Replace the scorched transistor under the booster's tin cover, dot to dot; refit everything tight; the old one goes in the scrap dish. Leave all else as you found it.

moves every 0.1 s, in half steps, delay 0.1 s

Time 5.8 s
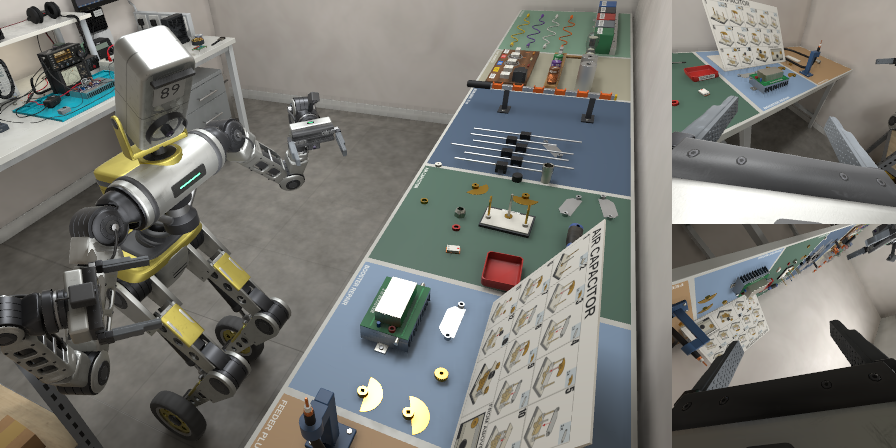C537 R411642395588520542468460586110e355699397 L480649513525521406403501475110e446703586

hold
R500498500 L500498500
R500490500e500490500 L500490500e500490500
R500478500e500478500 L500478500e498478500
R500468500e500466502 L500468500e498468500
R500460500e500460500 L500460500e500460500
R500452500e498452496 L500452500e506452502
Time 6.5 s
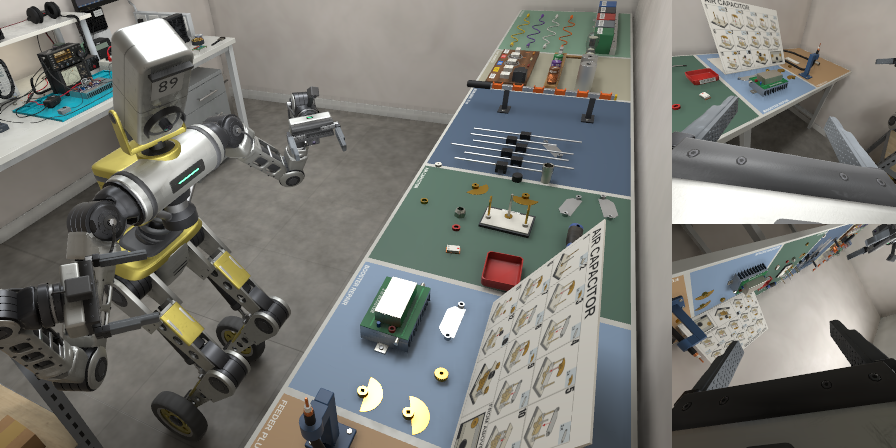C537 R411636395588520542468460586110e355692397 L480643513525521406403501475110e447696586

R500450500e498452494 L500450500e508450503
R500452500e500454496 L500452500e506454502
R500456500e500458498 L500456500e502458500
R500458500e500460500 L500458500e500460500
R500462500e500462502 L500462500e496462498
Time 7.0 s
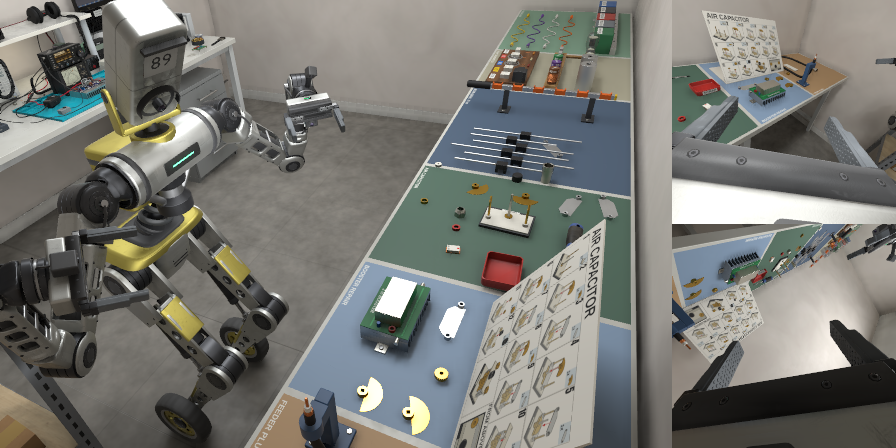C537 R411623395588520542468460586110e355679396 L480630513525521406403501475110e448683586

R500462500e502462502 L500462500e498462498
R500460500e500460500 L500460500e500460500
R500460500e500460500 L500460500e500460500
R500460500e500460500 L500460500e500460500
R500460500e500460500 L500460500e500460500
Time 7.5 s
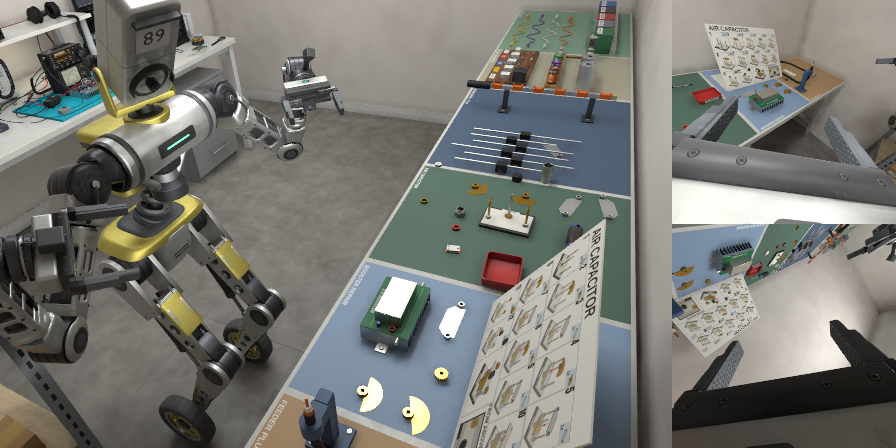C537 R411612395588520542468460586110e355668396 L480618513525521406403501475110e448672586

R500462500e500462502 L500462500e498462500
R500460500e500460500 L500460500e500460500
R500460500e500460500 L500460500e500460500
R500460500e500460500 L500460500e500460500
R500464500e500462502 L500462500e498462500
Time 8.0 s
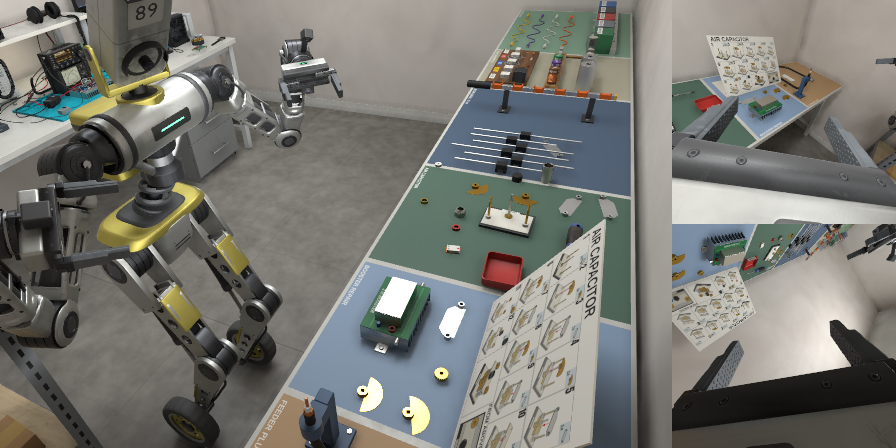C537 R411601395588520542468460586110e355657396 L480607513525521406403501475110e448661586

R500462500e500462502 L500462500e498462500
R500462500e502462502 L500462500e498462498
R500466500e502464504 L500466500e492466497
R500476500e501474508 L500476500e488474497
R500488500e502486506 L500488500e492486497
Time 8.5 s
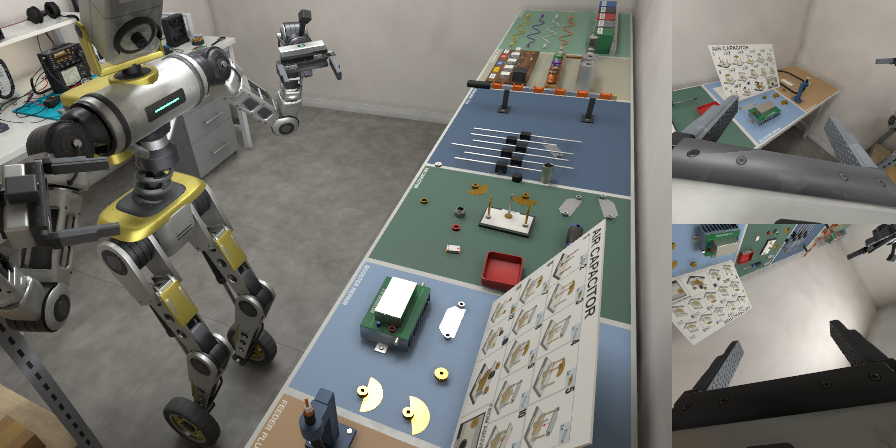C537 R411592395588520542468460586110e355648397 L480598513525521406403501475110e447653586

hold
hold
hold
Le491484531
Le481468561
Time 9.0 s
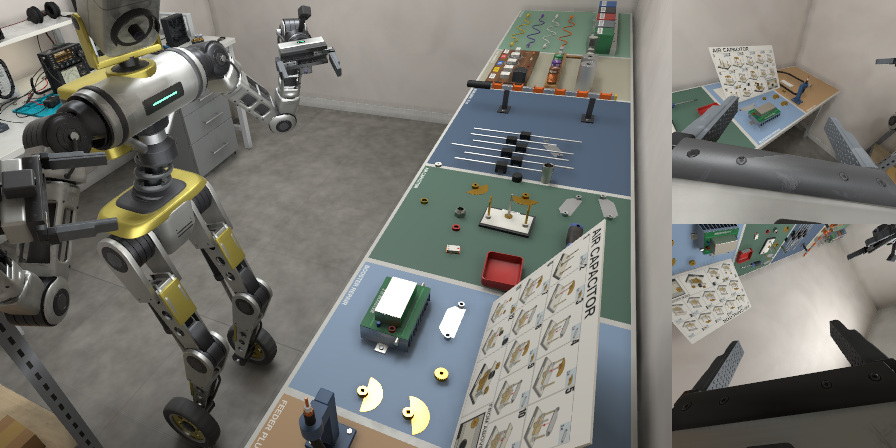C537 R411590395588520542468460586110e356647397 L480597513525521406403501475110e446651586

Le476460568
Le475458564
Le475454560
Le478452554
Le478452548
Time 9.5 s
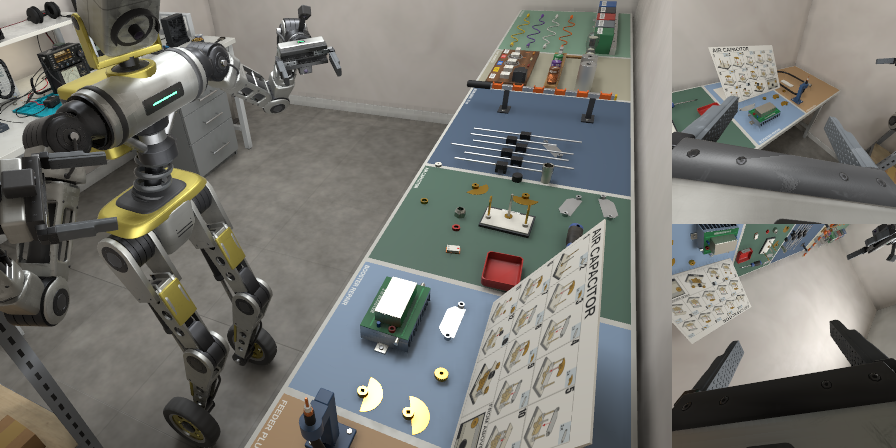C537 R411590395588520542468460586110e356647397 L480597513525521406403501475110e440640603

Le485466531
hold
hold
R507486511496500496500e488496497 L515500493
R516472521493502489500e480490494 L529500486
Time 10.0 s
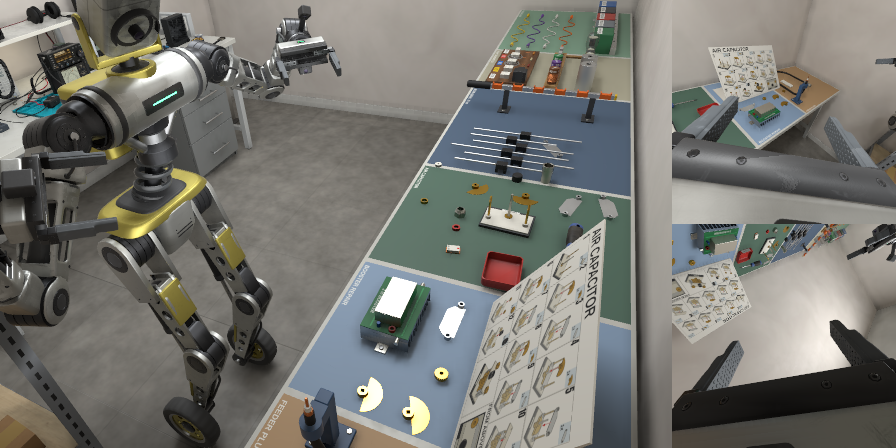C537 R411590395589520542468460586110e355646397 L480597512525521406403501475110e438632610

R525458532491502485500e493488489 L546500478
R533448539490502481500 L557498471
R533446539488504481500 L559500471500502500500
R527452534489504483500 L552500476
R520464528493502487500 L538498483
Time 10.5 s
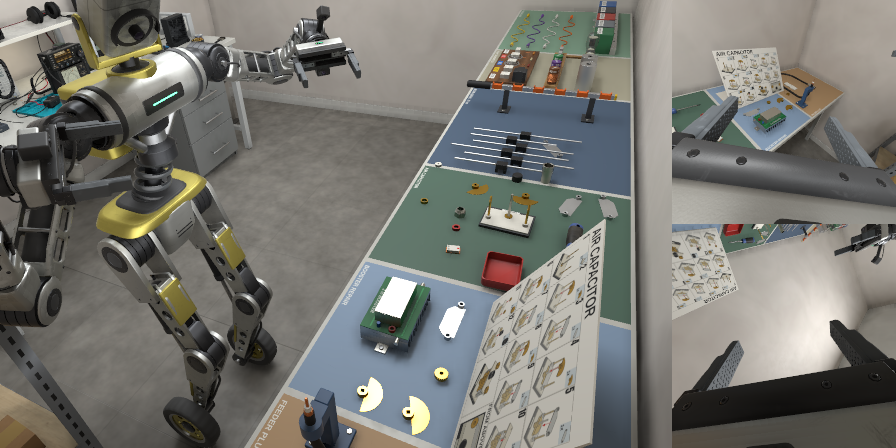C537 R419578405592510538465474590110e356642393 L494597506524522405403501476110e448619611

R513476517495502492500 L525498488
R505488508497500494500 L515500493500498502500
hold
L500500500500500500500
hold
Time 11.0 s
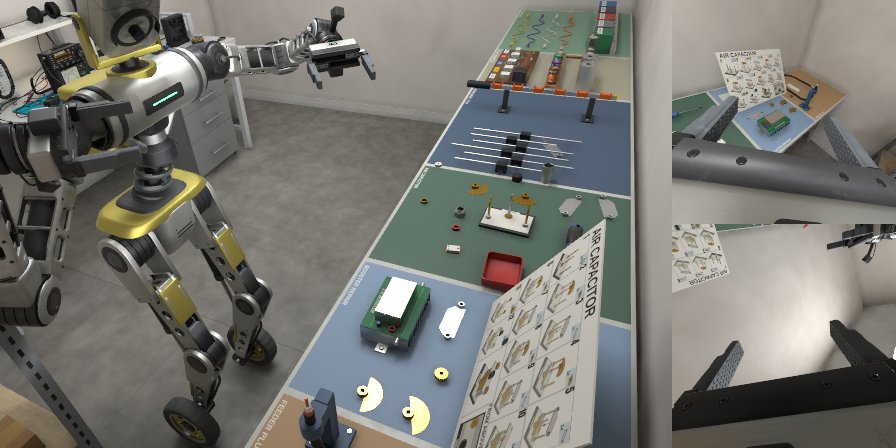C537 R421573408592506538464480591110e357641392 L499597503524522405403500475110e451616610

hold
B500500501
B500500507
B500500519
L500500502 B500500533
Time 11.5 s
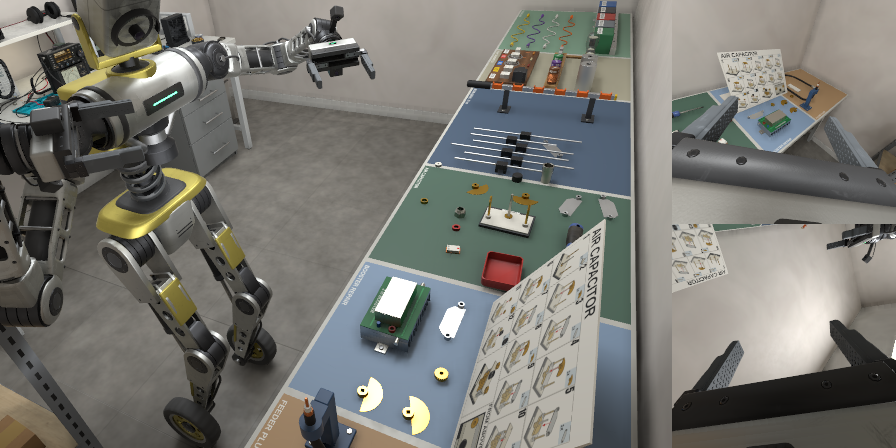C537 R424573409591506540462479590110e360641392 L498597507527522406404501473110e448616612

B500500545
R502498502 L500500502 B500500556
B500500564
R502500500 L500500502 B500500570
B500500573
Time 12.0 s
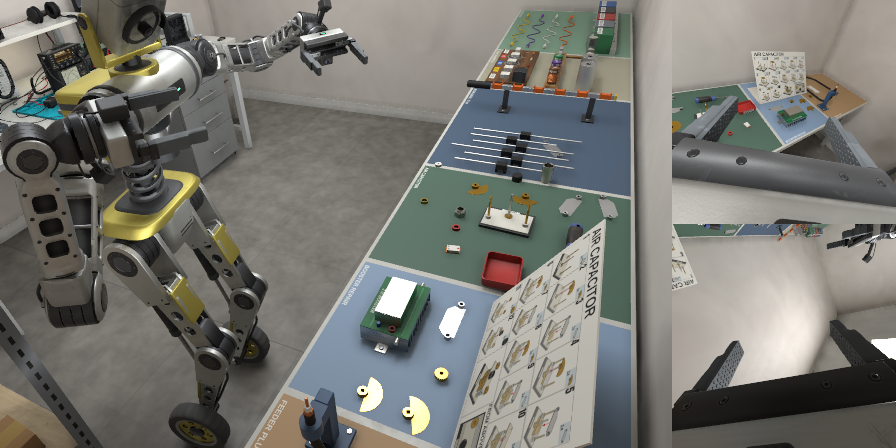C537 R444573423580506559443479580110e386640391 L495597534546522414412501453110e423617626

R500500500 B500500573
B500500570
B500500565
B500500558
B500500548
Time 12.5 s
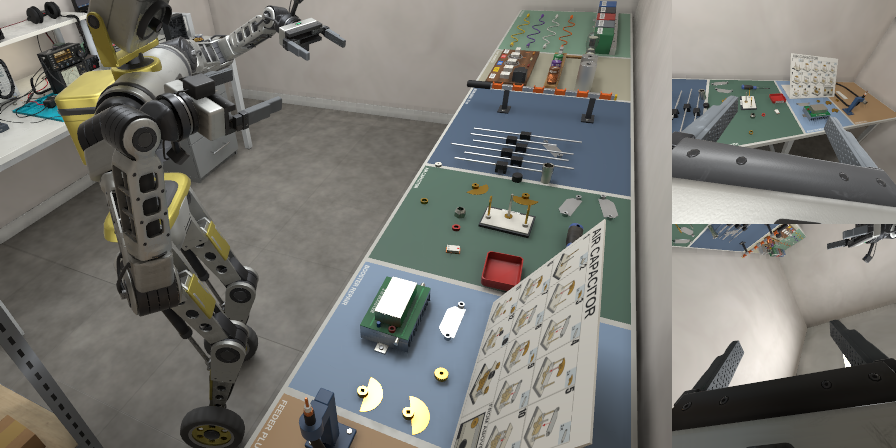C537 R463573443563506578425479562110e415641398 L484597564567522429427501432110e390617634

B500500536
R498500498 L500500498 B500500523
B500500510
L502500496 B505500502
R500500498 L502500498 B513500499
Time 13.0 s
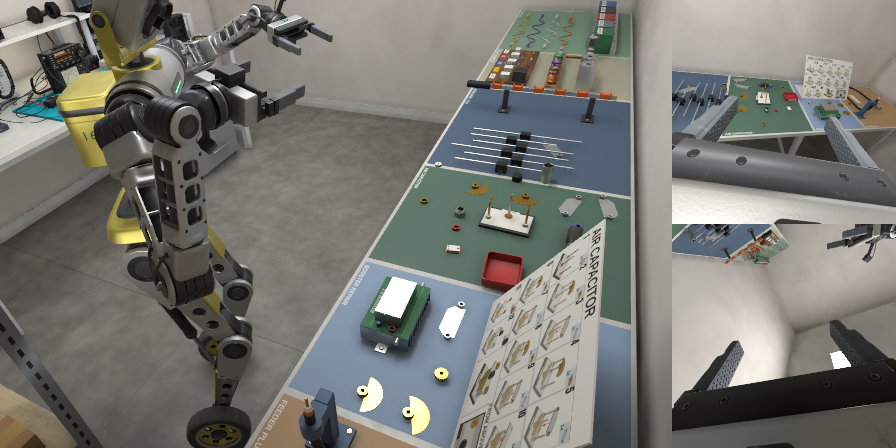C537 R468573450556506582420480556110e424641401 L480597572572522434433501426110e381616635

B524500500
B534500500
B543500501
B550500501
B557500501
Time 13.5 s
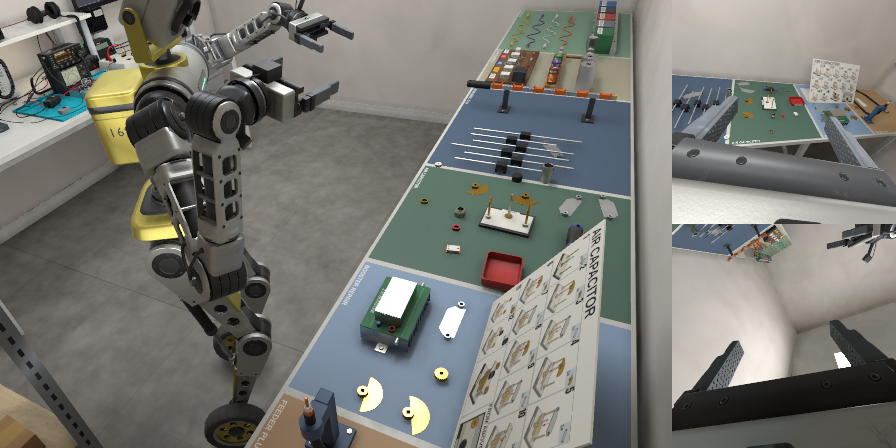C537 R485573452556506582420479556110e438641403 L497597574572522435433501426110e395616637

B562500500
B565500500
B566500501
B566500501
B565500501
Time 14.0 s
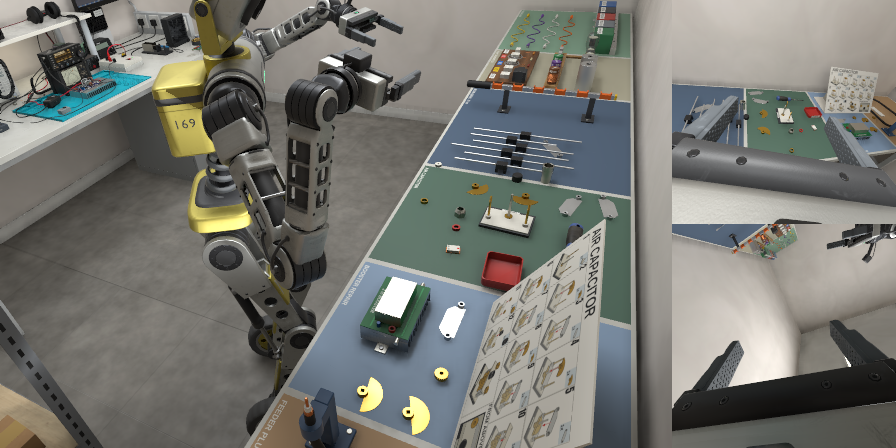C537 R524573458556506583420479556110e479641408 L535597580573522435433501426110e436616642

B562500500
B557500500
B550500500
B543500501
B535500501
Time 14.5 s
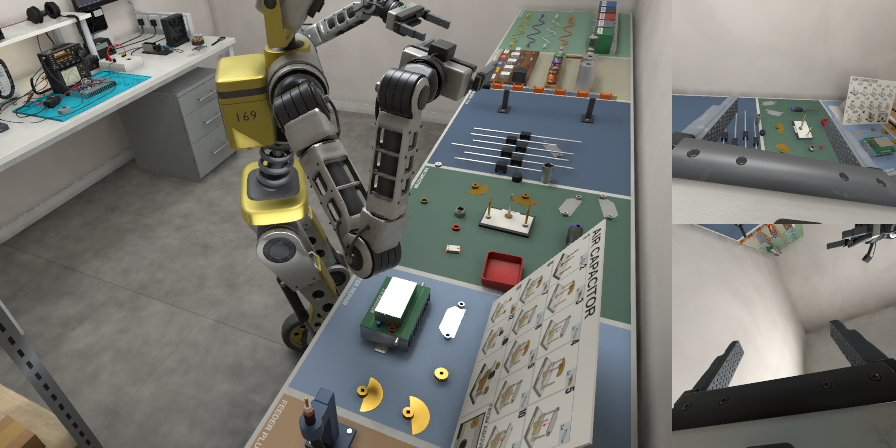C537 R552573461556506583420479556110e505641412 L563597583572522435433501426110e461616645

B525500500
B515500500
B505500499
B500500496
B499500489
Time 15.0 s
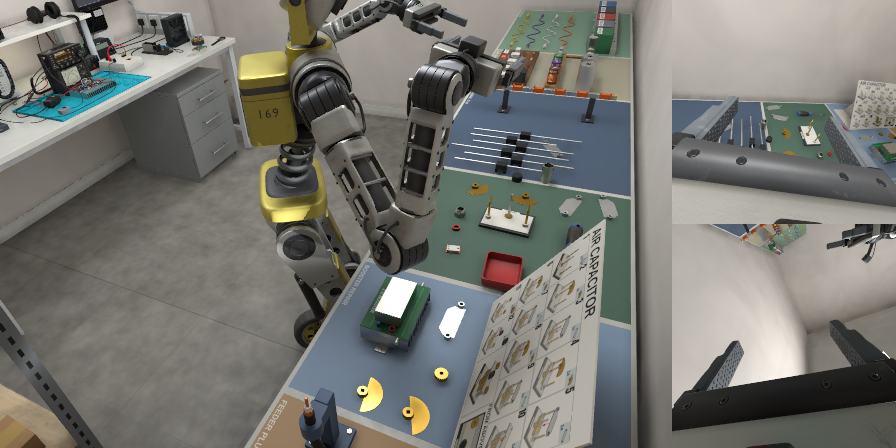C537 R561573462556506582420479556110e516641413 L572597584572522434433501426110e474616647

B500500480
B501500472
L500500498 B501500466
B500500459
R498500498 B500500452
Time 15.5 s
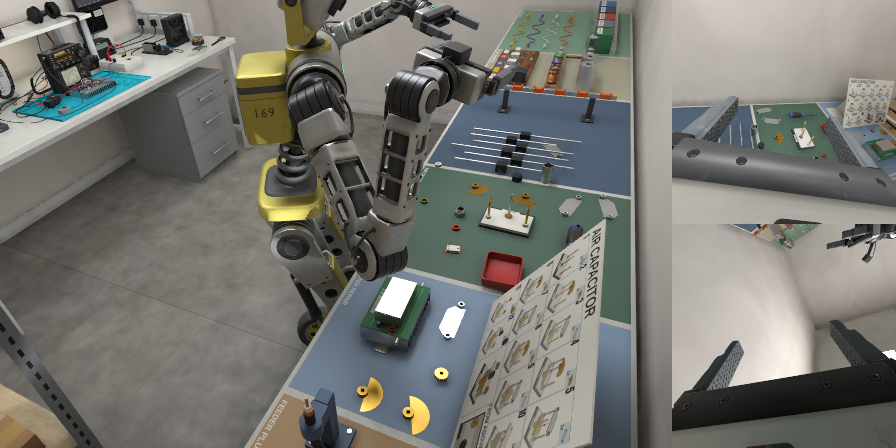C537 R554573452565506575427479565110e504641408 L579597572564522427425501434110e488616646

L500498498 B500500446
B500500440
B500500435
L500500500 B500500430
R500500500500502500500 B500500427
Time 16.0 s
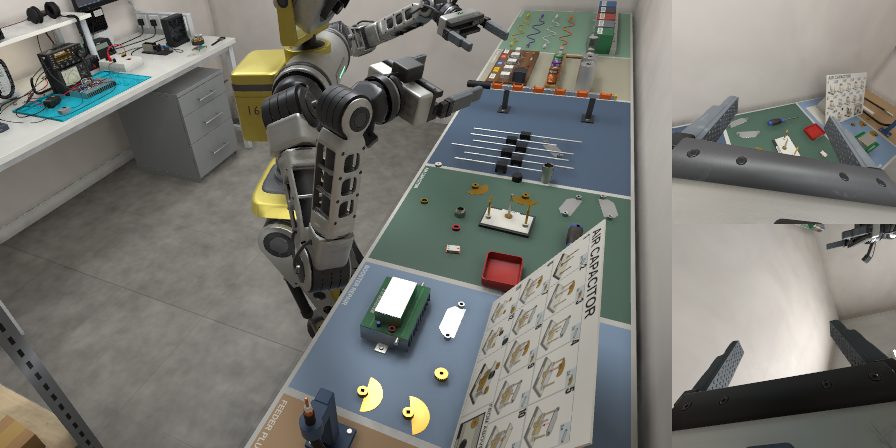C537 R535573434581506558444479580110e477641403 L589597544545522414411501454110e518616637

B500500424
B500500421
B500500419
B500500418
B500500418
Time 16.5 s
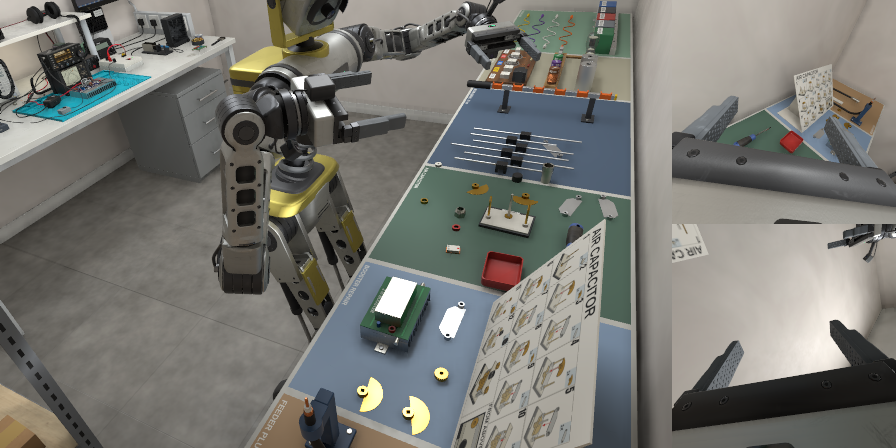C537 R507573417595506530472479594110e442641406 L591597506517522404402501483110e551616617

B500500419
B500500420
B500500422
B500500424
B500500427
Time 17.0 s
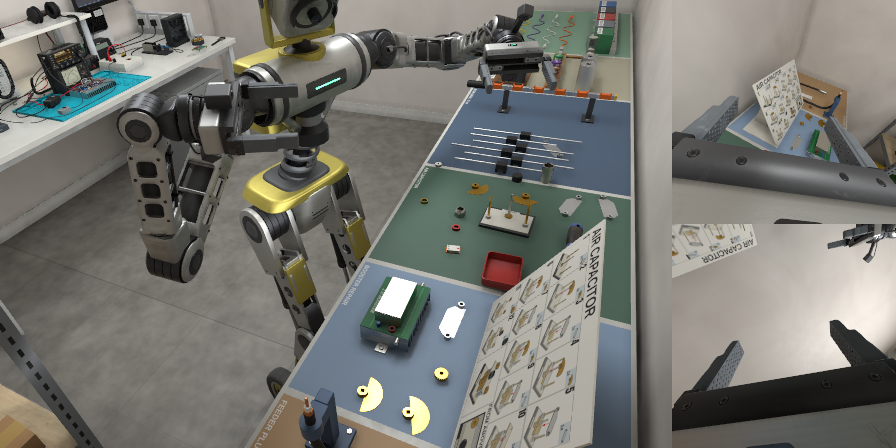C537 R477573410600506503499479598110e415641416 L583597473490522403401501510110e573616593

B500500432
B500500437
B500500442
B500500447
B500500453
